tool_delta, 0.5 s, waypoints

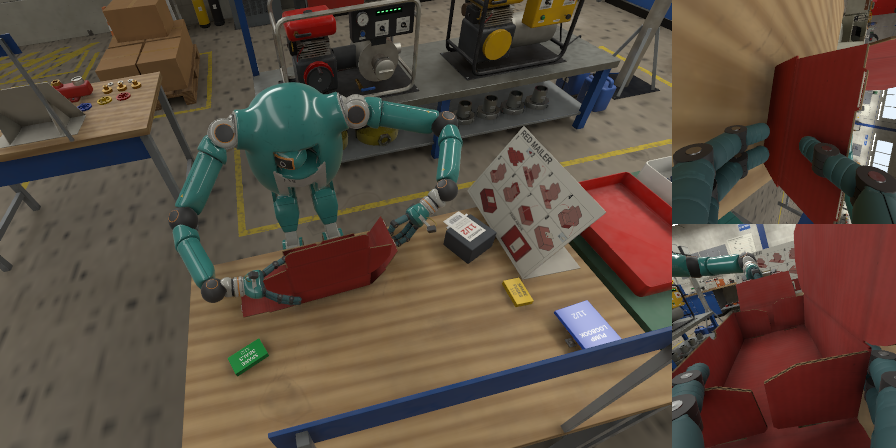R -211 948 650, 95 17 24, 21 18 -96, 126, tips 0 -76 145, 12 75 147, -12 74 147. L 104 928 776, -78 47 -42, -41 -88 -21, 26, tips 0 22 145, 12 -21 146, -12 -21 147. Base. Camera 1812, -6 73 68, 100 8 0

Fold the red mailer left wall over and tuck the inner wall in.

R486503502499499495492t500513505i500498501m500498500 L485539566500500500501t500500500i500500500m500501499 B500500500
